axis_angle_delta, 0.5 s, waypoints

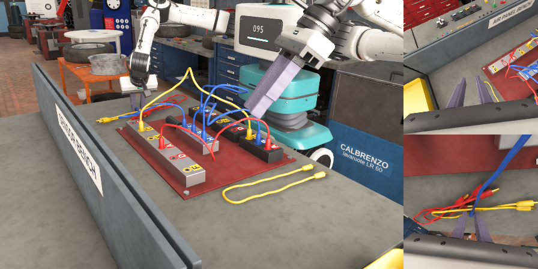R 447 -347 911, -13 -58 -80, 98 -22 0, 23. L 482 384 1133, 51 -23 -83, -41 -91 0, 30. Base. Camera 890 839 1342, -49 -77 -41, -85 53 1

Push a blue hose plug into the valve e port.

right position: 0.0 0.0 0.1; rotation: 0.73 -0.50 0.47 0.1; gripper: 0.0
left position: 0.0 0.0 0.0
